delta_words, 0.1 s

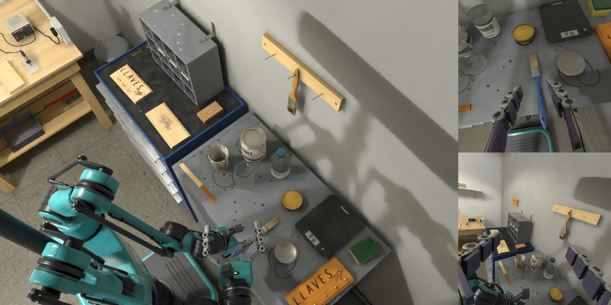R -81 989 325, -7 7 99, 100 5 7, 116. L -65 1388 417, 48 79 37, 63 -2 -78, 50. Camera 1509, -8 87 48, 100 9 0

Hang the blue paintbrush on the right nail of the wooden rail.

R right 0 tipaway 0 L right 8 down 52 away 2 cw 1 tipleft 1
